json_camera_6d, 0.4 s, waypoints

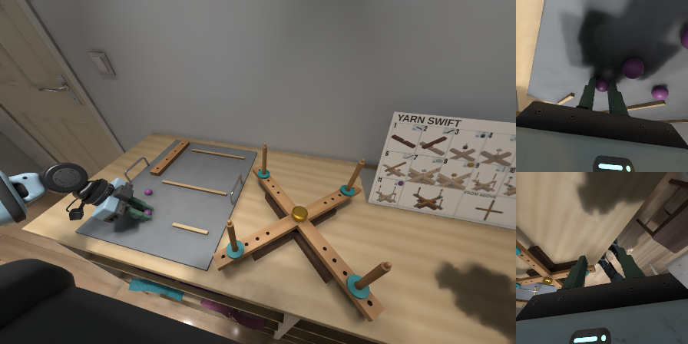R 448 127 243, -21 79 58, 48 60 -64, 56. L -350 128 544, 48 55 69, -26 -66 71, 23. Base. Head 14 43. Camera 489, 0 -73 -68
{"right": {"position": [0.448, 0.127, 0.243], "rotation": [0.849, -0.145, 0.507, 0.484, 0.597, -0.640], "gripper": 0.056}, "left": {"position": [-0.350, 0.128, 0.544], "rotation": [-0.837, 0.519, 0.173, -0.262, -0.657, 0.707], "gripper": 0.023}, "base": [0.000, 0.000, 0.000], "head": [0.240, 0.748]}

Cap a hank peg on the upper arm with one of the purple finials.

{"right": {"position": [0.448, 0.127, 0.243], "rotation": [0.849, -0.146, 0.507, 0.484, 0.596, -0.640], "gripper": 0.056}, "left": {"position": [-0.247, 0.094, 0.451], "rotation": [-0.863, 0.300, 0.406, 0.111, -0.672, 0.732], "gripper": 0.000}, "base": [0.000, 0.000, 0.000], "head": [0.237, 0.746]}
